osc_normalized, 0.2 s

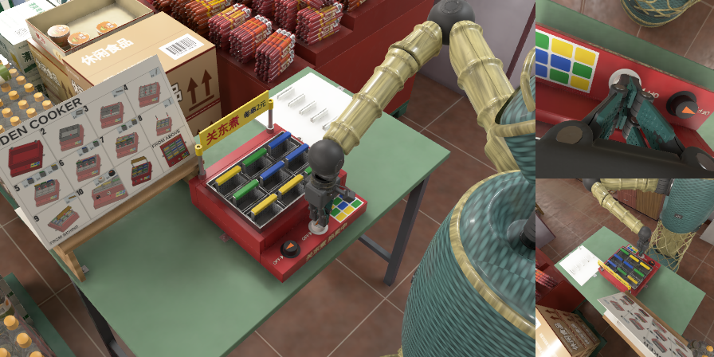R 514 -119 77, 0 0 -100, 8 100 0, 0. Base. Camera 79 664 1233, 41 -52 -75, -79 -61 0

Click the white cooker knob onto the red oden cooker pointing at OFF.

[0.000, -0.001, -0.024, 0.000, 0.000, 0.000, 1.00, 0.000, 0.000, 0.000]
